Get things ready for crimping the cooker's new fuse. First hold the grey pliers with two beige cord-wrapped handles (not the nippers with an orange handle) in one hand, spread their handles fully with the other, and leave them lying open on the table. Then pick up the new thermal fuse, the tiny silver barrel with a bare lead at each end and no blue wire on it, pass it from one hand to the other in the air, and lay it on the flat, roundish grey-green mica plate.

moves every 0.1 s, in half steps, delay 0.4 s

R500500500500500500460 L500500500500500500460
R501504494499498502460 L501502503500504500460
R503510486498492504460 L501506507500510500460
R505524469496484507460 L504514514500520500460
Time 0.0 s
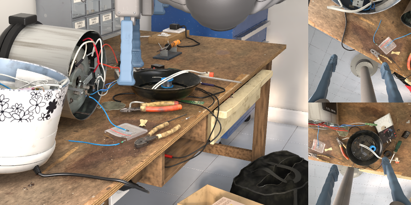C519 R505555614500600500511500599124e571495665 L488572506500600500511500599124e522521431

R508536452493474512460 L506522522500530500460
R510546439491468516460 L510528528500540500460
R512552431490464518460 L511532533500546500460
R512554427490462519477 L510534535500548500460
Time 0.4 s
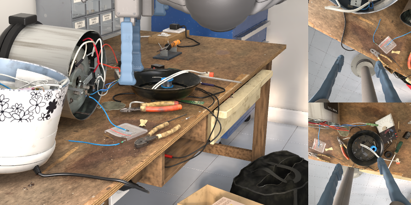C519 R505557612498600499507501600082e571497665 L488573507500600500516500599084e521522432

R511556424490462519500 L510536535500548500461
R514556423490460519500 L510536535500550500500e501544532
R514556423490460519500 L510534535500550500500
R514554423490460519500 L510534535500550500500
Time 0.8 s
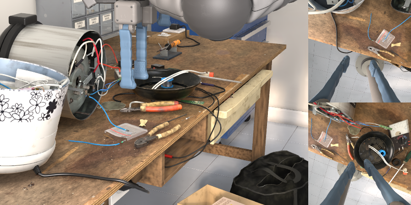C519 R507565601489599493487506599019e572506665 L489578512500600500540500592041e521527436

R513554425490462519500 L510534535500548500500
R513554425490462519500 L510534535502548501500
R513556425490460519500 L511536533502548501500
R514554423489460521500 L510534535502550501500e509542534
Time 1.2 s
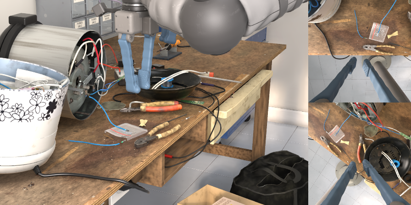C519 R509575588481597484463508592019e573518664 L491584518501600500565500576019e521534441

R514556423489460521500 L510534535499550502500e510542537
R516554424490462519500 L510534535499548502500
R516556424490462519500 L512536536499548502500
R515554426490462519500 L510534535500548500500
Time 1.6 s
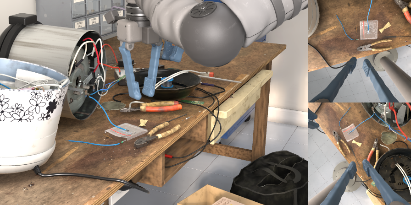C519 R512584575475593473441508581019e575530660 L493590524500600500584499554019e521540447

R514552428490462519500e521564470 L510534535500550500500
R512542440491468516500 L510534535500550500500
R510532453493476512500 L511534533500550500500
R506520472495486509500 L510536535502548501500e518536535
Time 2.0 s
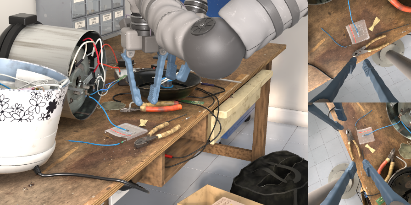C519 R514594561473588461424505565019e578541656 L495596530500600500596500527019e523547453

L510534535502548501500e519536536
L510534535502548501500e519536536
L510534535500548500500
L511534533500548500500
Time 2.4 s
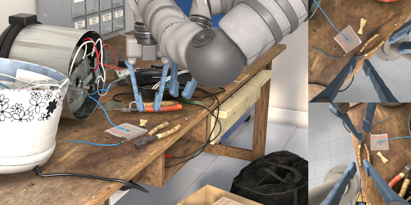C519 R516600553473584453414500551019e581548652 L497602536500600500600500498019e525552459

L511532533500546500500
L510528528501540503500
L506522522501530503500
L504514514500518500500
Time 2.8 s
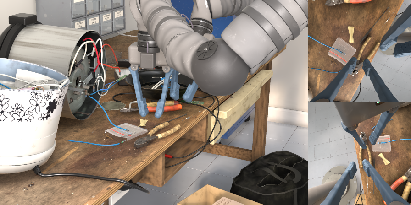C519 R516600552472584453414500551019e581549652 L499608542501600500595499469019e528557465

hold
L501500503500504500500
hold
hold
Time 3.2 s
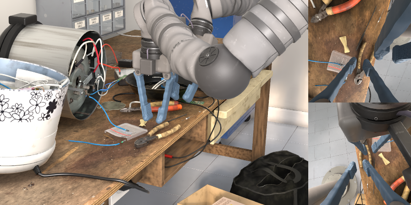C519 R516600552472584453414500551019e581549652 L500612546500600500587500451019e529560469

L500502500500498500497
L501510498
L501520498
L502528496500498500500
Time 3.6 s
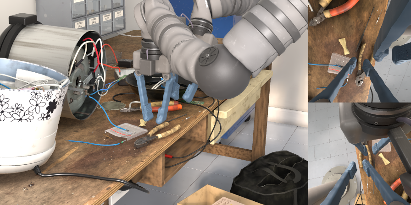C519 R516600552472584453414500551019e581549652 L500612546500600500586500449019e529560469

L501530498e520518502
L505524498
L506516497
L506514497
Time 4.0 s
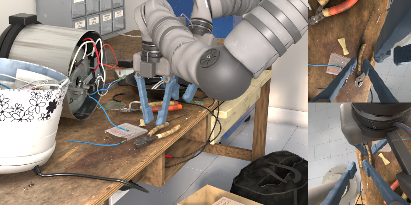C519 R516600552472584453414500551019e581549652 L500615546500600500587500450016e530561469

L505514496
L504514497
L504514497500500500484
hold
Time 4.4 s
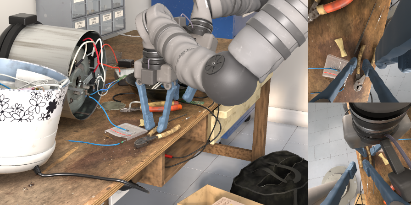C519 R516600552472584453414500551019e581549652 L501618546500600500587500451016e533563469

hold
L504512497499500497500
hold
hold
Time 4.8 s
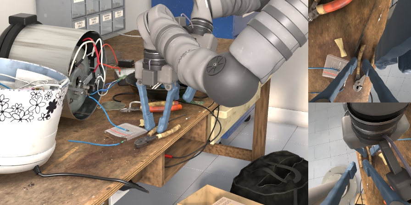C519 R516600552472584453414500551019e581549652 L501618546499600501587501451016e533564469

hold
hold
hold
L501504498
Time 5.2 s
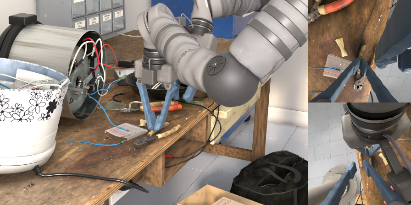C519 R516600552472584453414500551019e581549652 L501618546499600501587502451000e533563469

L498490499499500497519
L497488501
L497488501
hold
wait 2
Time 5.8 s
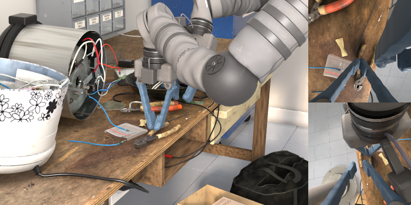C519 R516600552472584453414500551019e581549652 L501617546500600500587501451000e532563469

hold
L500502500
L500506500
L500510500
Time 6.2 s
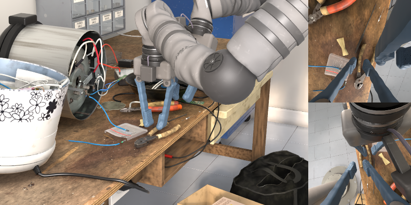C519 R516600552472584453414500551019e581549652 L500616546500600500587500451019e532562469

L500514500
L500518500
L500518500
L500516500
L500512500
hold
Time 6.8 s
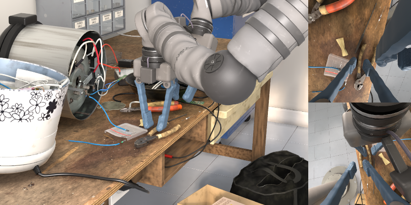C519 R516600552472584453414500551019e581549652 L500618546500600500587500451019e532563469

L500508500498500499481
hold
hold
hold
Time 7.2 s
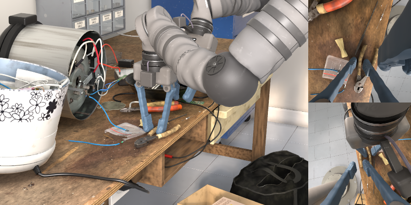C519 R516600552472584453414500551019e581549652 L500619546499600501587501451019e533564469

hold
hold
hold
hold
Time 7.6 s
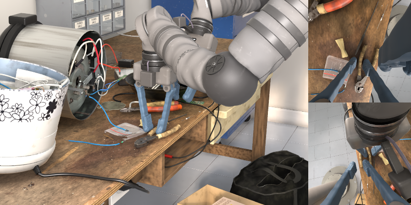C519 R516600552472584453414500551019e581549652 L500619546499600500587501451010e533563470

hold
hold
hold
hold
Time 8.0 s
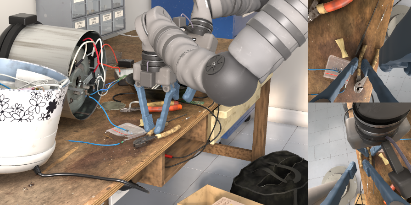C519 R516600552472584453414500551019e581549652 L500620546499600500587501451009e533563470

hold
hold
R496510495 L504500497
R494520490 L503492499
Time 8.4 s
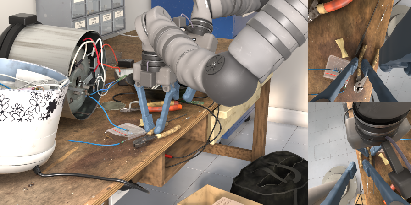C519 R516600552472584453414500551019e581549652 L500620546499600500587501451009e533563470

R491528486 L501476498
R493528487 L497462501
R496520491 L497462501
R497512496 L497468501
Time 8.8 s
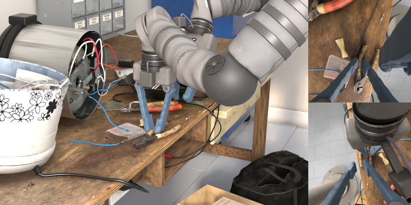C519 R516601552472584453414500551019e581549651 L500619546500600500587500451009e533563470

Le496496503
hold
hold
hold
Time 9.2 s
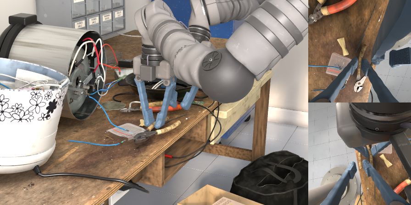C519 R515605550472584453414500551019e581551649 L500614546500600500587500451011e530561469

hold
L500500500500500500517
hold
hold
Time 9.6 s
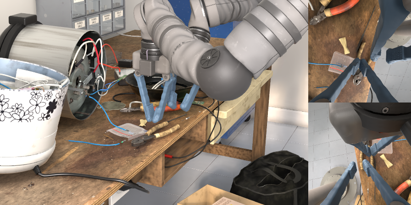C519 R514606550472584453414500551019e581551649 L500613546500600500587500451000e530561470

hold
hold
hold
hold
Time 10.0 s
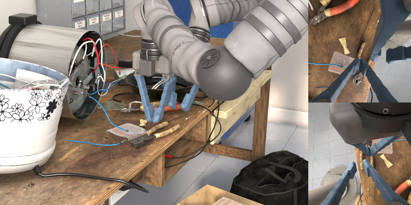C519 R514606550472584453414500551019e581551649 L500613546500600500587500451006e530561470

R503500499 L499504502500502500500
R506498497 L498510504500504500500
R514494491 L500518504500506500500
R517492489 L499524506500506500500
R517492489 L500526504500506500500
R514494491 L498524504
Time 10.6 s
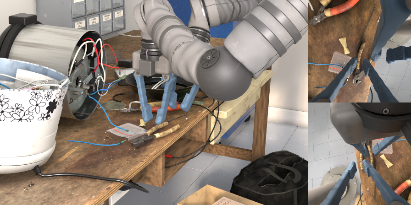C519 R515605550472584453414500551019e581552649 L500613546500600500587500450017e530561470

L499518502
R505498496 L500512500
hold
hold
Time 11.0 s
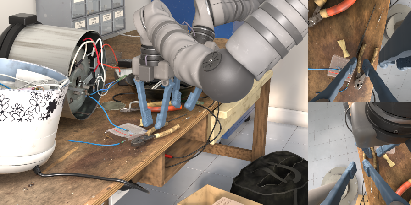C519 R517604548472584453414500551019e581552649 L500617547500600500585500447017e532563471

hold
L500500500500500500491
hold
hold
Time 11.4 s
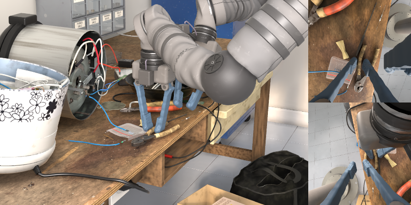C519 R518604548472584453414500551019e581552649 L500619547500600500585500447017e532563471

hold
hold
L503500499
L506500497500500500497
